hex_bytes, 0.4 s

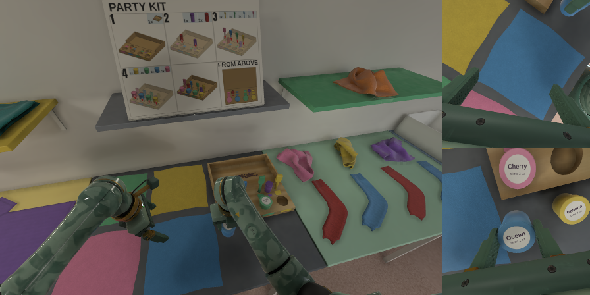R 24 614 278, 0 100 1, 98 0 21, 50. L -198 538 255, 29 94 18, 53 -1 -85, 110. Base. Head -12 42. Camera 709, 0 67 74, 100 0 0

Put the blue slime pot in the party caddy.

9D1A5579E800800800A26800800800800800800000800800800800800
